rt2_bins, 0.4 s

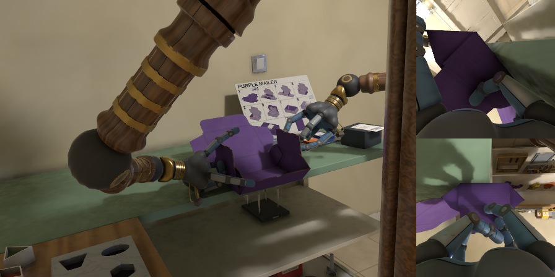R 572 -170 944, 3 77 -64, -69 48 55, 0, tips 0 35 122, 8 0 178, 0 47 179, -47 0 179. L 590 78 893, -5 -96 -26, -7 27 -96, 93, tips 0 -28 118, 139 0 161, 0 -140 160, -140 0 161. Base. Camera -370 563 1299, 89 -38 -25, -41 -91 -9

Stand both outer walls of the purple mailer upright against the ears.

0 128 128 128 128 128 128 255 128 128 128 128 128 128 128 128 128 127 128 128 128 126 128 127 124 127 146 128 123 123 128 128 128 128 128 128 129 127 128 128 128 128
